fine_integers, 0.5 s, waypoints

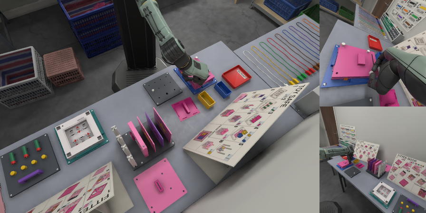R 499 273 44, -1 0 -100, 5 100 0, 0, tips 22 42 128, 25 67 129, 8 54 76, -13 52 68. Base. Camera 988 53 770, -45 5 -89, 9 100 1
49869,27347,4395,-859,-31289,13,0,2178,4223,12803,2481,6675,12926,840,5399,7600,-1335,5208,6760,0,0,0

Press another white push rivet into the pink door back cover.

49779,27293,3334,-846,-31265,63,21,2307,4835,12635,2561,6128,12716,844,5324,7609,-1333,5216,6762,-2,-2,-1
